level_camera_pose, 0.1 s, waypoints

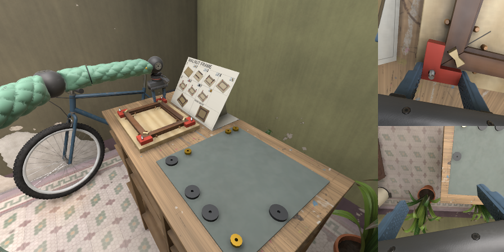R 319 36 247, 0 100 0, -77 0 64, 110. L -195 468 1038, 0 100 0, -83 0 -56, 55. Base. Camera 519, -1 54 84, 100 3 0
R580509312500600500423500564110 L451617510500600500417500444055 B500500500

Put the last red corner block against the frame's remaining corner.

L451619510500600500417501444045
